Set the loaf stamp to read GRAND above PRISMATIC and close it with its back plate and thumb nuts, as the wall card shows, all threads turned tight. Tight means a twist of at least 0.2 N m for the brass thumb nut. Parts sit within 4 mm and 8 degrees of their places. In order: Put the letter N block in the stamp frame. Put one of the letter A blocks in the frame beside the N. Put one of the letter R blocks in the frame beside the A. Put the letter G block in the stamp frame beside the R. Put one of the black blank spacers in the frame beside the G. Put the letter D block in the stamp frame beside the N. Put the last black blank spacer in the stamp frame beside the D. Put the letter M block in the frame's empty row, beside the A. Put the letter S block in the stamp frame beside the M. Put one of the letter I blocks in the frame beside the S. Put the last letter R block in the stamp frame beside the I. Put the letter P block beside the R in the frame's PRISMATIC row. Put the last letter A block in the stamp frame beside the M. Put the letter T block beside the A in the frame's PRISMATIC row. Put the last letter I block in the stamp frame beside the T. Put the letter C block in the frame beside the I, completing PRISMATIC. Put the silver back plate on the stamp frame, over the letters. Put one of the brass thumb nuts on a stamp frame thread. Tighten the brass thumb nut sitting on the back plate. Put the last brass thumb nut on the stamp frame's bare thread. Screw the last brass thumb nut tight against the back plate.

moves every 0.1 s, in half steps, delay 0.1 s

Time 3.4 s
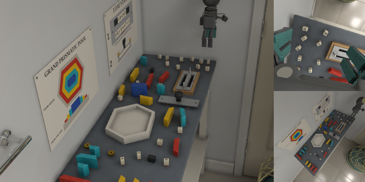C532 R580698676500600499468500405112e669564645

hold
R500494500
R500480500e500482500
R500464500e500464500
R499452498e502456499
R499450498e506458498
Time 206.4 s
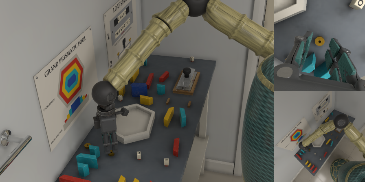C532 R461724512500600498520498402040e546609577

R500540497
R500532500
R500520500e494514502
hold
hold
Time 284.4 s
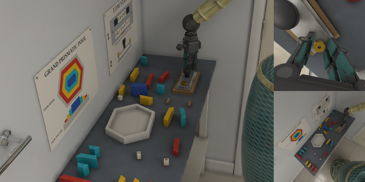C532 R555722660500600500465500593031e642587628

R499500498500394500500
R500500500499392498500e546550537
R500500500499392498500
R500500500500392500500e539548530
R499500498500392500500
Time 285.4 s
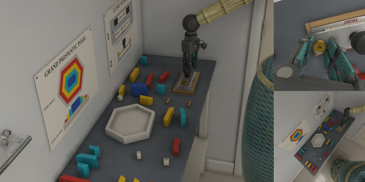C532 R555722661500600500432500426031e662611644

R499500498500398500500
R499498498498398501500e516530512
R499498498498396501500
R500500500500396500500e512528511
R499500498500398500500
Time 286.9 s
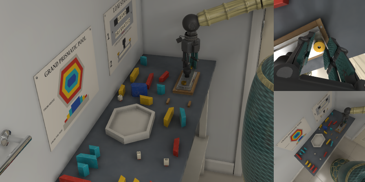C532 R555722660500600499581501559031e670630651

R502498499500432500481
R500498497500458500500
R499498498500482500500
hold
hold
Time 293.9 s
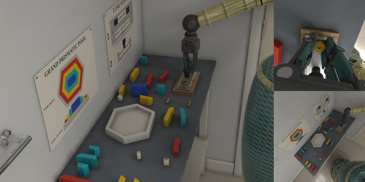C532 R555722660500600499588499453021e668625650

hold
R500498500502520499500
R500498500502544499500e499494498
R500498500500570500500
R500498500500592500500e492480494
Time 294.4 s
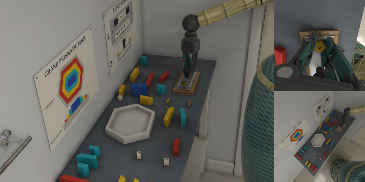C532 R555722660500600499576499434020e668624650

R500498500502602499500
R500498500502606499500e475442477
R500498500502606499500
R500498500502606499500
R500498500502604499500e477460483
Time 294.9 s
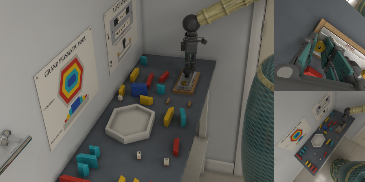C532 R555723660500600499488499401020e664614646

R500498500502604499500
R500498500500606500500e474462480
R500498500500608500500
R501498502500610500500e469458474
R500498500502610499500e466456474
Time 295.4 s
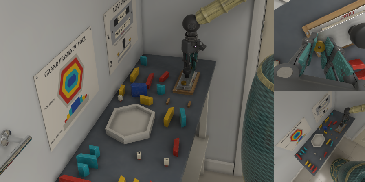C532 R555723660499600499410499457020e657603640

R500498500500610497500
R500498500500610500500e454450466
R500498500502612499500e453452461
R500500500500500500500
hold
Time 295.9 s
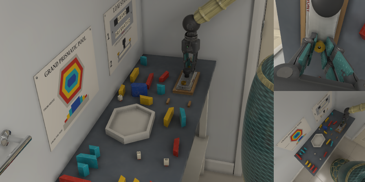C532 R555723660500600499412500548021e646591632

hold
hold
hold
R502500499500500500500
R502500499502512499500
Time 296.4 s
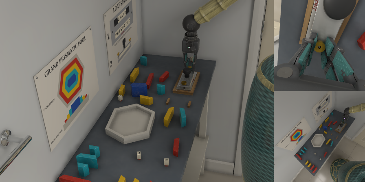C532 R555723660499600499404500528020e649593634

R502498499502524499500
R500498500502530499500e485486489
R500498500502534499500
R500498500500530500500
R500498500500524500500
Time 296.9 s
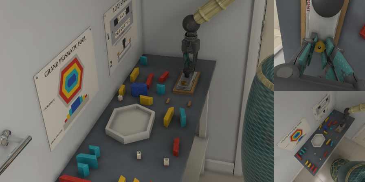C532 R555723660500600499413500549020e645590631

R500498500500516500500
hold
hold
R500498500502502499519
hold
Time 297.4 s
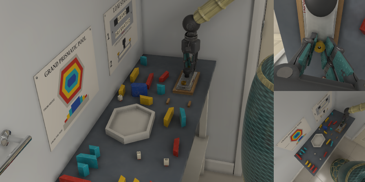C532 R555723660500600499417500556021e644589630

hold
hold
hold
R500494500e510502505
R502484499
R512460495
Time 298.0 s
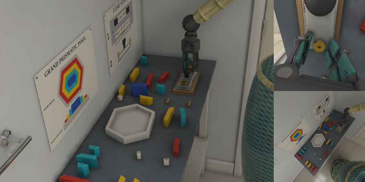C532 R555722660500600500418500557039e644588630

R523434490500500500531
R542410482e575464467
R555398478e593464461
R545396485e581466459
R525398492e555472463
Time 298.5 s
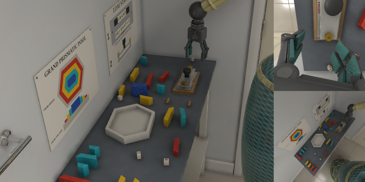C532 R563703657500600500418500557070e660581623

R506408495e535478470
R500424497
R500450500
R498474501
R497490500
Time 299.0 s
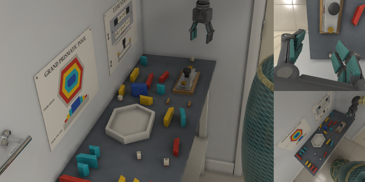C532 R567681656500600500418500557070e669575615

hold
hold
hold
hold
hold
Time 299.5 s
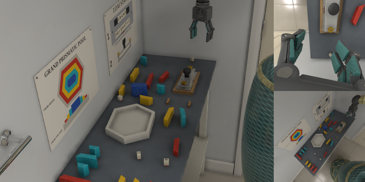C532 R567680656500600500418500557070e669574614

hold
hold
hold
hold
hold
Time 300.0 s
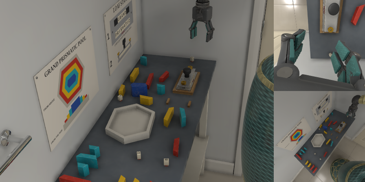C532 R567680656500600500418500557070e669574614

done
